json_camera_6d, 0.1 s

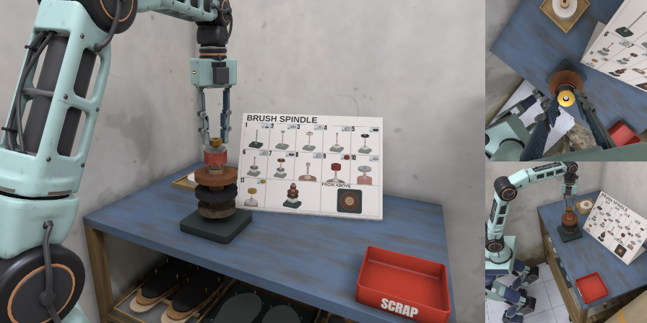R -68 -65 803, 0 95 32, 88 -15 46, 37. Base. Camera 443, 0 -95 -31
{"arm": {"position": [-0.068, -0.065, 0.803], "rotation": [-0.481, -0.279, 0.831, 0.877, -0.150, 0.457], "gripper": 0.037}, "base": [0.000, 0.000, 0.000]}

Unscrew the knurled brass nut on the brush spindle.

{"arm": {"position": [-0.068, -0.066, 0.803], "rotation": [-0.816, -0.186, 0.547, 0.578, -0.256, 0.775], "gripper": 0.029}, "base": [0.000, 0.000, 0.000]}
